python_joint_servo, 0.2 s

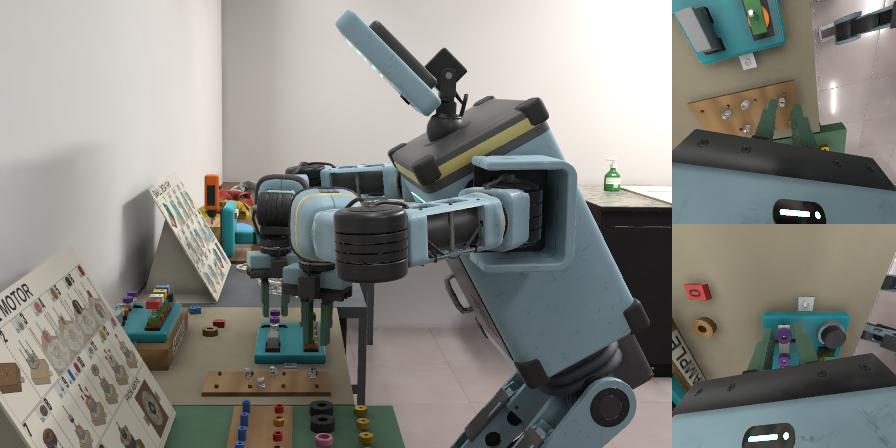R joints 113 31 -91 113 83 -88 161, 444 -96 849, 1 0 -100, -98 -20 -1, 28. L joints 118 47 -93 133 87 -88 -32, 373 171 876, 0 0 -100, -89 46 0, 21. Torso joints 373. Base. Camera 446 1525 1297, -8 -98 -16, -100 7 2
right.servo_j([1.975, 0.535, -1.588, 1.964, 1.448, -1.539, 2.804])
right.gripper.move(0.028)
left.servo_j([2.063, 0.819, -1.620, 2.314, 1.511, -1.535, -0.550])
left.gripper.move(0.021)
torso.move(0.373)
base.move(0.000, 0.000, 0.000)

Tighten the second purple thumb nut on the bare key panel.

right.servo_j([1.978, 0.537, -1.589, 1.968, 1.451, -1.537, 2.580])
right.gripper.move(0.034)
